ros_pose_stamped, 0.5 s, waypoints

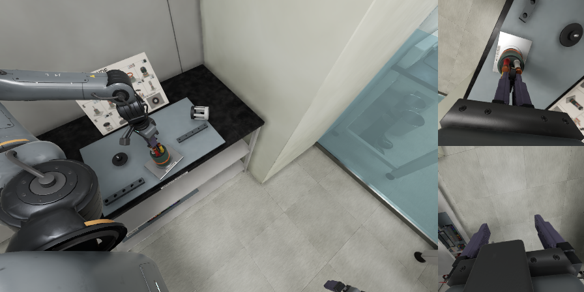R 455 -300 837, 0 0 -100, 0 -100 0, 94. L 199 542 983, 0 0 -100, -36 93 0, 12. Base. Head 55 59. Camera 199 55 1623, 29 42 -86, 82 -58 0
right_pose: {position: {x: 0.4546, y: -0.3004, z: 0.8371}, orientation: {x: -1.000, y: 0.000, z: 0.000, w: 0.000}}
right_gripper: {position: 0.0940}
left_pose: {position: {x: 0.1987, y: 0.5422, z: 0.9832}, orientation: {x: -0.183, y: 0.983, z: -0.002, w: 0.000}}
left_gripper: {position: 0.0122}
base: {forward: 0.0000, left: 0.0000, turn_left: 0.000}
head: {pan: 0.954, tilt: 1.037}

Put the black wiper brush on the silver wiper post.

left_pose: {position: {x: 0.1989, y: 0.5432, z: 0.9768}, orientation: {x: -0.183, y: 0.983, z: -0.002, w: 0.000}}
left_gripper: {position: 0.0004}
base: {forward: 0.0001, left: 0.0000, turn_left: 0.000}
